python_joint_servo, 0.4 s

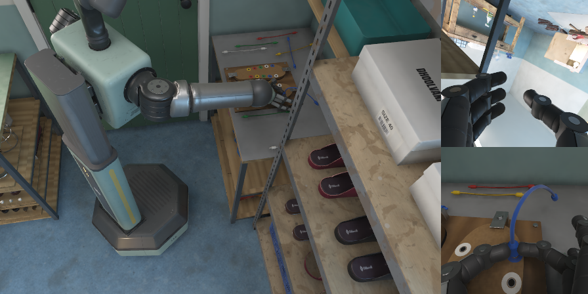R joints 81 34 -130 83 -15 -69 -124, 725 -337 829, 83 -44 -35, -46 -89 4, 6, tips 0 -13 129, 23 78 145, 0 10 131, -23 78 145. L joints 36 26 -138 66 -68 43 -126, -81 305 652, -99 -9 -6, 11 -95 -30, 22, tips 0 21 145, 23 -19 147, 0 -19 147, -23 -19 147. Torso joints 728. Base. Camera -338 -839 2089, 42 34 -84, 68 -73 4
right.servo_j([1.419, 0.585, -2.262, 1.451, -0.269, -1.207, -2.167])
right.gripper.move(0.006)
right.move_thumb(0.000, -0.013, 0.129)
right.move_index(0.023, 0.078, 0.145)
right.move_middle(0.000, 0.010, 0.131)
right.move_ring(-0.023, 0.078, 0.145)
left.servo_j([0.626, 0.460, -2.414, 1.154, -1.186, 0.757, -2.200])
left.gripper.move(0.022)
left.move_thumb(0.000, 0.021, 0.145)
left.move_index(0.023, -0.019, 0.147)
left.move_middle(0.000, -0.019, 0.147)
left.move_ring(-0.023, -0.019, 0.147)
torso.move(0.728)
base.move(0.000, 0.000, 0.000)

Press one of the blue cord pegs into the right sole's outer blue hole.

right.servo_j([1.421, 0.589, -2.261, 1.460, -0.274, -1.207, -2.168])
right.gripper.move(0.000)
right.move_thumb(0.000, -0.007, 0.125)
right.move_middle(0.000, -0.002, 0.125)
right.move_ring(-0.023, 0.077, 0.146)
left.servo_j([0.627, 0.462, -2.413, 1.156, -1.186, 0.755, -2.199])
left.move_index(0.023, -0.018, 0.147)
left.move_middle(0.000, -0.018, 0.147)
left.move_ring(-0.023, -0.018, 0.147)
